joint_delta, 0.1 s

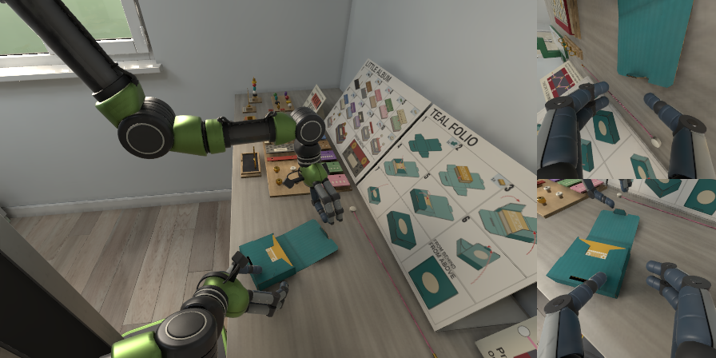R joints -9 -33 107 64 -55 20, 372 -72 844, 77 28 -57, 40 -91 11, 55, tips 0 -37 145, 12 35 146, -12 35 146. L joints -8 15 75 7 -83 -82, 573 32 853, 7 -74 -67, 6 67 -74, 48, tips 0 33 145, 12 -32 147, -12 -32 147. Torso joints 703. Base. Camera 295 -342 1346, 24 74 -63, 94 -33 -3

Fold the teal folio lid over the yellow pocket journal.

R493501497492508505501t500499500i500500500m500500500 L491503496497504505500t500500500i500499500m500500500 B500500500
